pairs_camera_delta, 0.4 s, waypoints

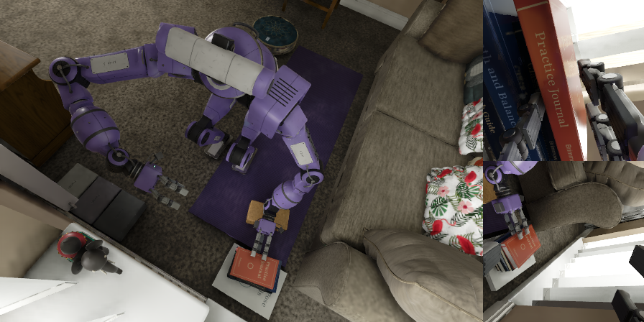R -211 119 915, 83 49 29, 22 19 -96, 128. L 83 455 1240, -31 89 -33, 8 -32 -94, 46. Camera 1446, 13 -45 -88

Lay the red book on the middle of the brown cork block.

L: position x=+0 y=+0 z=+0 rotation rx=-0.1 ry=+0.0 rz=+0.0 grip=-34
